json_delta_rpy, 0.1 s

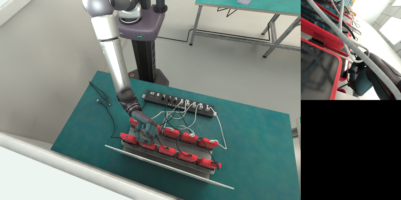R 730 301 205, 98 19 -7, -17 97 17, 0, tips 13 37 104, 18 57 108, 7 45 63, -10 43 56, -22 42 50. Base. Camera 796 372 754, -42 -18 -89, -28 96 -6

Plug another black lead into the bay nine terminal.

{}
